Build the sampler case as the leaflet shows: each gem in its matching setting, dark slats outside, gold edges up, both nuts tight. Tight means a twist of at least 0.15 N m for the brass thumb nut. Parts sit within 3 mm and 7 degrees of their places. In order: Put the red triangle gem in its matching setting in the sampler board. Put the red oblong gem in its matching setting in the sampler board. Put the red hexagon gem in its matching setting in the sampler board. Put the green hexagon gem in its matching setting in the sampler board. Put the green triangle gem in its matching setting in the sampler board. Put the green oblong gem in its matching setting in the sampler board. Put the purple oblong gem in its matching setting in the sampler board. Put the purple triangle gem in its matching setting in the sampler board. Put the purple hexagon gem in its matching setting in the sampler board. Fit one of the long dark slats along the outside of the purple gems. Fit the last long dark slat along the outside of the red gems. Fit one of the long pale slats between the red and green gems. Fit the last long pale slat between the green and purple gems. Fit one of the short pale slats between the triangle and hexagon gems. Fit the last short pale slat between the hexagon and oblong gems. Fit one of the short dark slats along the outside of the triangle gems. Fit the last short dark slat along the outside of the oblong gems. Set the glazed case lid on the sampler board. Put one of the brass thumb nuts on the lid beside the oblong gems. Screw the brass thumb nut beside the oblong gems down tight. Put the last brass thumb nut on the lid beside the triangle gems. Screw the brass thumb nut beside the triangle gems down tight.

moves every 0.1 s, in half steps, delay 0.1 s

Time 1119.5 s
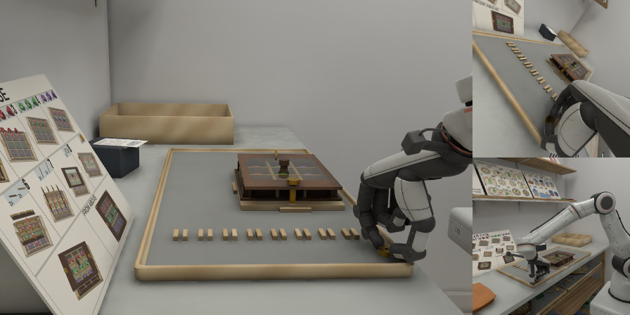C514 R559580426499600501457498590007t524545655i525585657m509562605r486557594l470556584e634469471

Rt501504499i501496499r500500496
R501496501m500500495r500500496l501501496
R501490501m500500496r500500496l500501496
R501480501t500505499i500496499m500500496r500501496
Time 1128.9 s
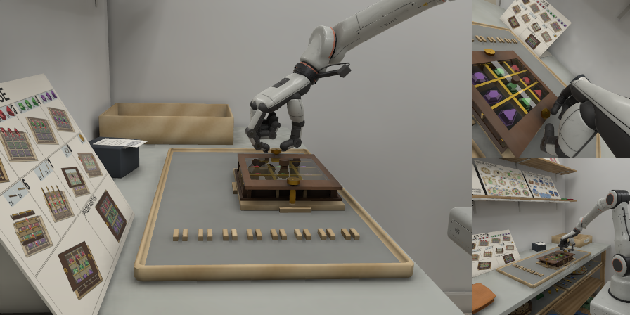C514 R522568543498600499406498466012t524543655i524591657m509562605r486557594l470556585e636464514

R516498465
R520498455
R510498453
R523498477t502503500
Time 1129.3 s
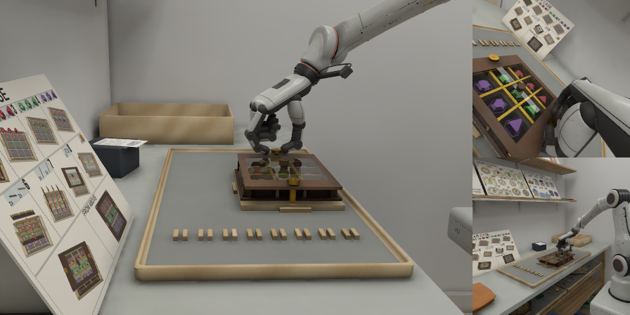C514 R523568535498600499406498466015t523540655i524591657m509562605r486557594l470556585e638463512

R541498507
R521500527t500501500
R489500534
R483500545
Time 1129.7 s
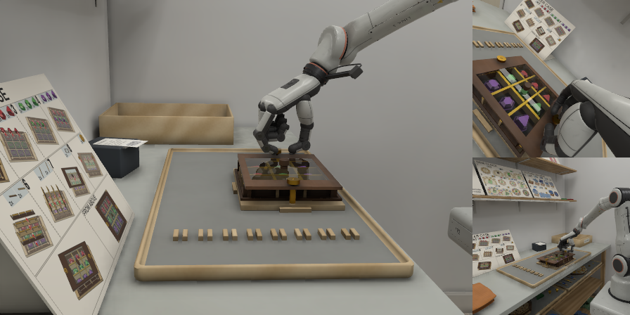C514 R527568536498600498406497466012t525543655i525591657m509562605r486557594l470556585e642462510

R492500551501500499500t500499500
R477500525
R462500493
R483500472
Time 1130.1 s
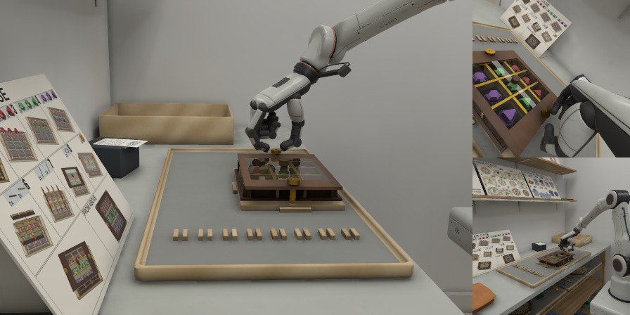C514 R522568543498600499406498466012t524543655i524591657m509562605r486557594l470556585e636464514

R516500465
R518496456
R510498453t501502499
R524498476
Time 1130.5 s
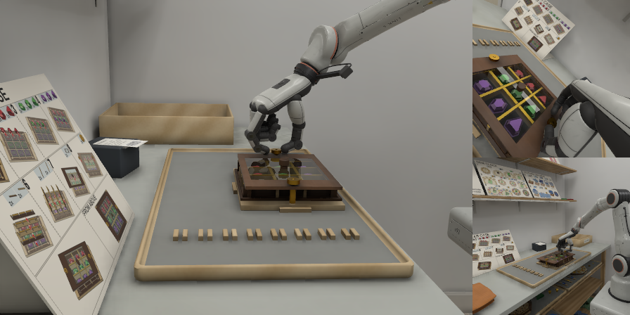C514 R523568535498600499406498466015t524540655i524591657m509562605r486557594l470556585e638463512

R541498507t501503499
R520498528t500501500
R487500535
R483502545t500499500
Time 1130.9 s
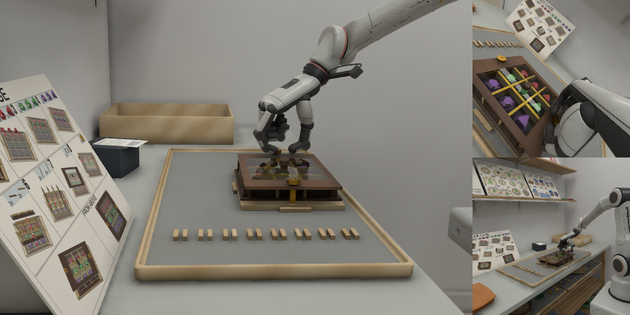C514 R527568536498600499406497465012t525543654i525592657m509562605r486557594l470556585e642462510

R493502550
R479500524
R462500493i501496499
R483500472i500499499
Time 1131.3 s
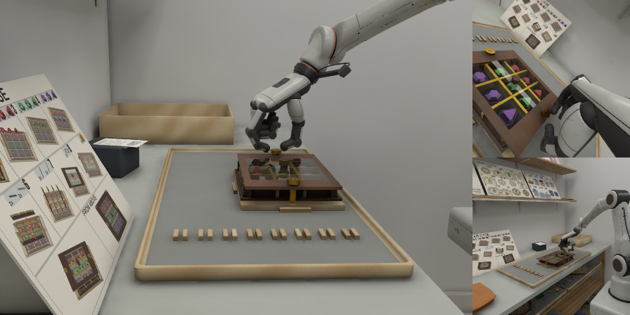C514 R522568543498600499406498466013t524542654i524591657m509562605r486557594l470556585e636464514

R516498465
R518496456t501501500
R508498455
R524500476t502503500
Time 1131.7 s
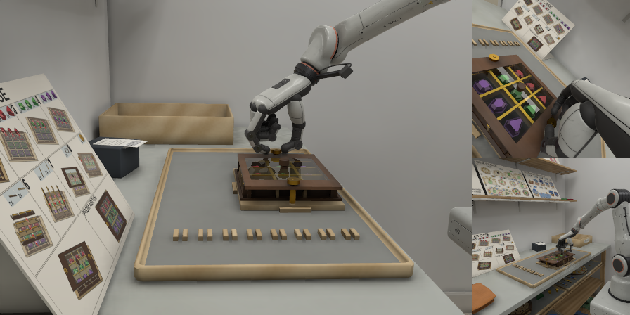C514 R523568535498600499406498466014t524541655i525590656m509562605r486557594l470556585e638463512

R541498507t501503500
R520498528t500501500
R487498535t500499500
R483502545
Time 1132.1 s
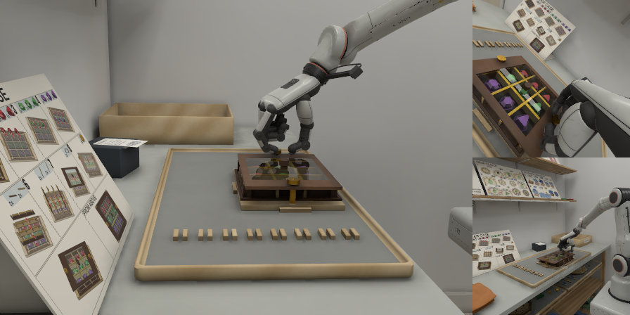C514 R527568536498600499406497465012t525544655i525591656m509562605r486557594l470556585e642462510

R493502550i500499500
R479500524i500497500
R462500493
R482500473i500499500
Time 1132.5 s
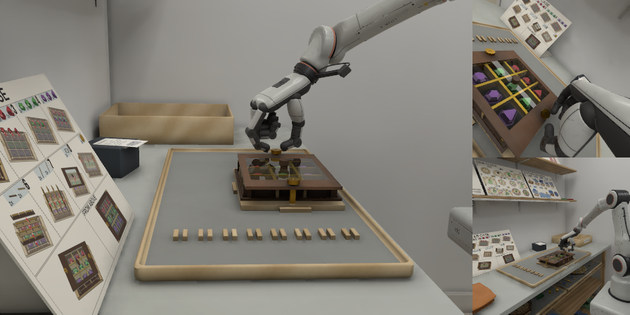C514 R522568543498600499406498466013t525542655i525591657m509562605r486557594l470556585e636464514

R516500465
R520496455t501501500
R511498455
R524498479
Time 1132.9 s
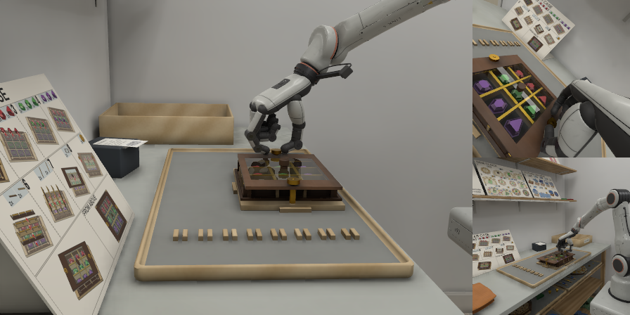C514 R523568535498600499406498466014t524540655i525591657m509562605r486557594l470556585e638463512

R541498507t501503500
R520498525t500501500
R486500534
R483502545t500499500
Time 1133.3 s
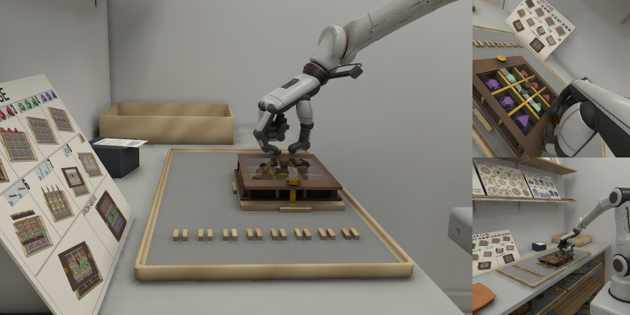C514 R527568536498600499406497465012t525544655i525591656m509562605r486557594l470556585e642462510

R492502551
R479500524
R462500493i500497499
R483498472i500499500
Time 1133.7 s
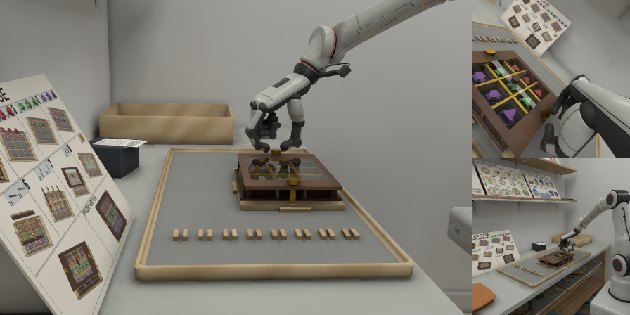C514 R522568543498600499406498466012t525543655i525591657m509562605r486557594l470556585e636464514

R516500465
R518496456
R510498453
R524500479t502503499
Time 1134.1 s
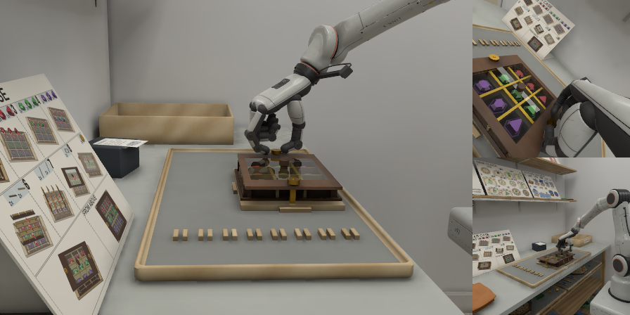C514 R522568535498600499406498466015t524540655i525591657m509562605r486557594l470556585e638463512

R541500507t501503499
R521498527t500501500
R487498530
R477500523
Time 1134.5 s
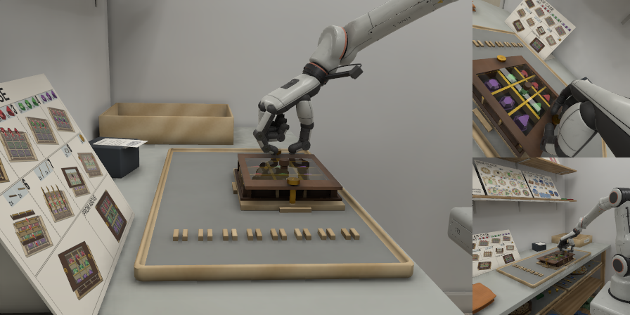C514 R527568536498600499406498465012t525543655i525591657m509562605r486557594l470556585e642462510

R484500513
Ri500499499
hold
hold
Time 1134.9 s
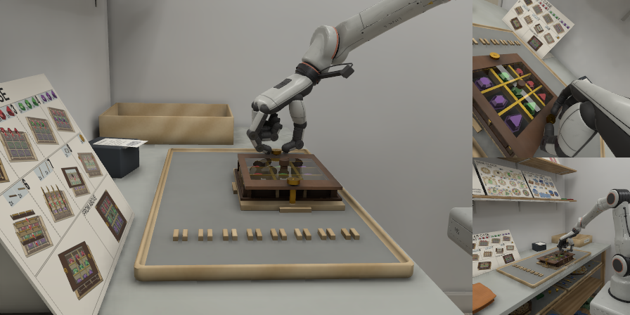C514 R524568539499600499406498466012t525543655i525591656m509562605r486557594l470556585e638463512

R504498501
R507498504
R509498523
R503500537i500499500
R480500520
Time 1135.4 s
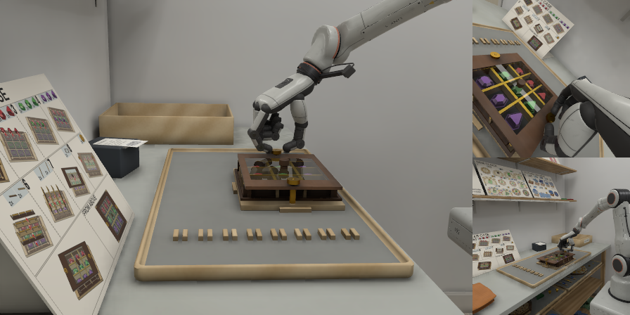C514 R524568540498600499406498466012t525543655i525592657m509562605r486557594l470556585e639463512

R462500493i500498500
R483500472
R516500465
R520496455t501500500
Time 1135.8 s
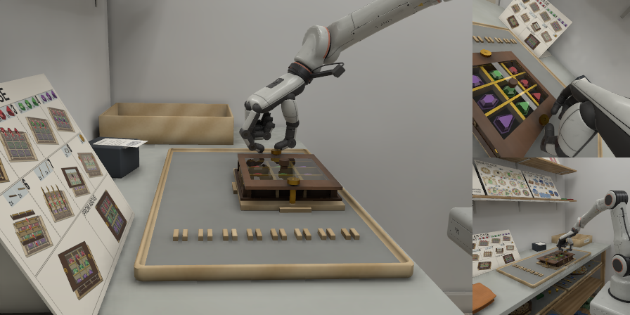C514 R520568541499600499406499465012t523543655i525591657m509562605r486557594l470556585e635464514

R510498453
R524500476t503502499
R541500507t502503499
R521498527t500501500
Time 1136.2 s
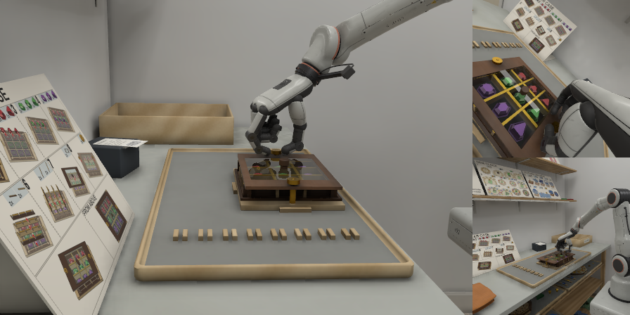C514 R524568533498600500406499465013t524542655i525591657m509562605r486557594l470556585e640462510

R489498534
R483500545t499500500
R492500548
R479500524
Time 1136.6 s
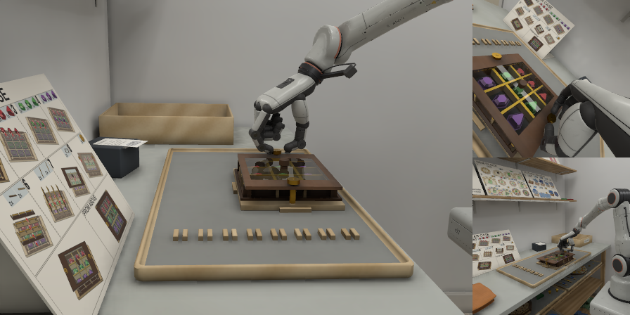C514 R525568540498600499406498465013t524543655i525592657m509562605r486557594l470556585e639463512

R462500493
R482500470
R516500465
R520498455
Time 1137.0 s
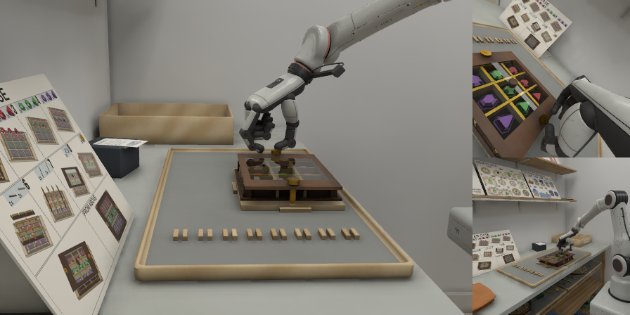C514 R520568541499600499406499465013t522542654i525591657m509562605r486557594l470556585e635464514

R511498452t504502500
R524498476
R541498507
R521498527t500500499
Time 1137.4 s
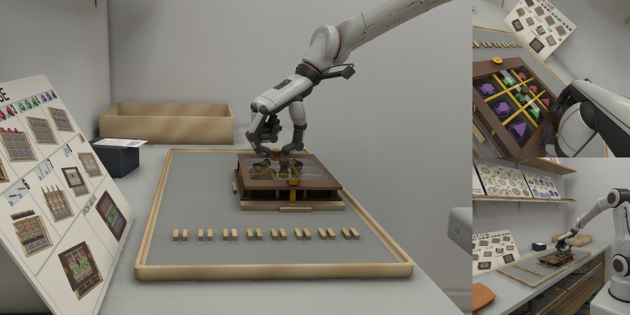C514 R524568533498600500406498465012t525543655i525591657m509562605r486557594l470556585e640462510

R489500534t499500500
R482502544
R493500550
R479500524
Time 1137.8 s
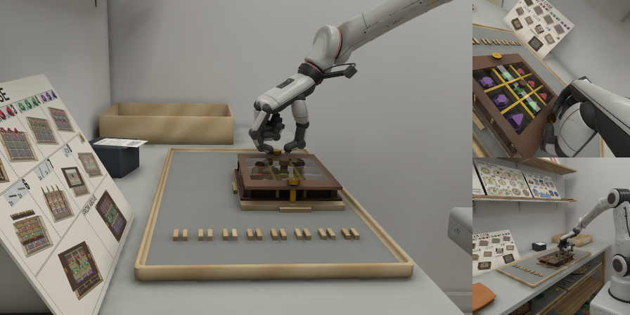C514 R525568540498600499406498465013t525543655i525592657m509562605r486557594l470556585e639463512

R462500493
R483500472
R516498465
R520498455t502500500
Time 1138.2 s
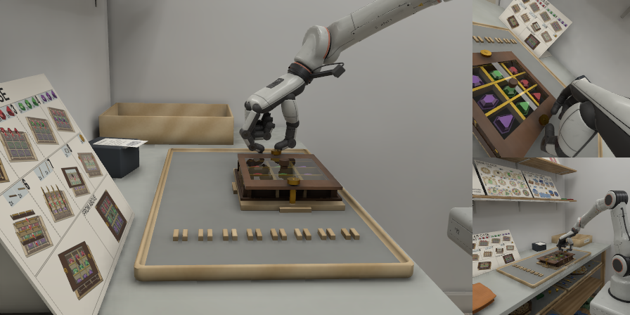C514 R520568541499600499406499465012t522543655i525591657m509562605r486557594l470556585e635464514

R510498453
R524500476t503502499
R540500506t502503499
R518498527t500501500
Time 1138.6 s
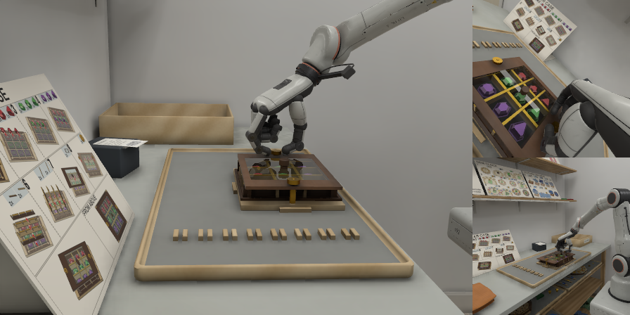C514 R524568533498600500406499466013t524542655i525591657m509562605r486557594l470556585e640462510

R489498534
R483500545
R493500550
R479500524
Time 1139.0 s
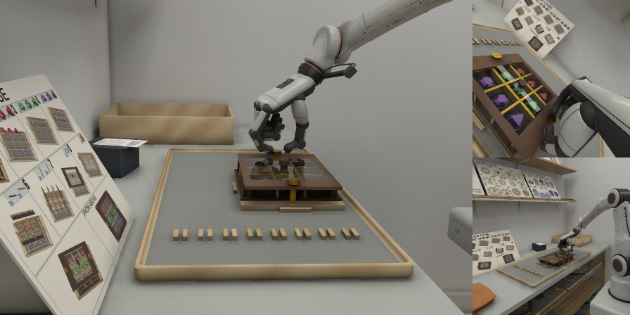C514 R525568540498600499406498465013t525543655i525592657m509562605r486557594l470556585e639463512

R462500490i500498499
R482500470i500499500
R516498465
R520498455
